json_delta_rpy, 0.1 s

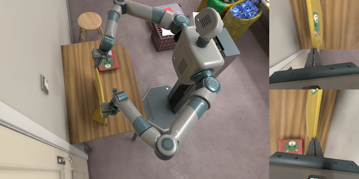R 665 -190 241, 37 0 -93, 93 0 37, 3. L 667 195 242, 37 0 -93, -93 0 -37, 4. Base. Camera 654 552 1387, -17 -39 -90, -97 24 8

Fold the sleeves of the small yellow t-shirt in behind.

{"right": {"grip": 0.00}, "left": {"grip": 0.00}}
